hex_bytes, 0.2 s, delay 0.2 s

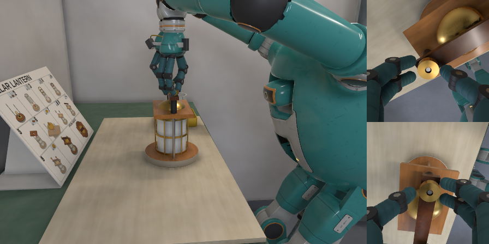R -44 155 903, 0 100 1, 95 0 32, 30, tips 0 -24 145, 12 23 146, -12 23 146. L -24 155 767, 0 100 0, 47 0 88, 30, tips 0 24 145, 12 -23 147, -12 -23 146. Base. Camera 403, 0 31 95, 100 -1 0

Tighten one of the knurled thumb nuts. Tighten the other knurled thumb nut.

7F57FB80181A7FA273C0A8008008008008008008008008008058028007FD801275C16800800800800800800800800800800800800
